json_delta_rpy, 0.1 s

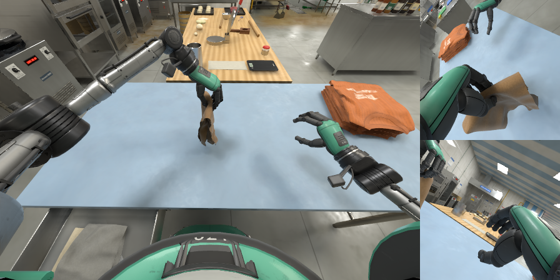R 441 -312 963, 72 32 -62, 59 18 78, 49, tips 15 15 124, 21 79 126, 4 79 126, -12 80 122, -28 82 109. L 520 3 1002, 0 0 -100, 10 99 0, 0, tips 17 -44 122, 22 -59 125, 4 -59 125, -13 -55 121, -28 -56 109. Base. Head 0 48. Camera 113 0 1334, 61 0 -80, 0 -100 0

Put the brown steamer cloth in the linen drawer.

{"left": {"position": {"x": -0.8, "y": 0.4, "z": 2.3}}}
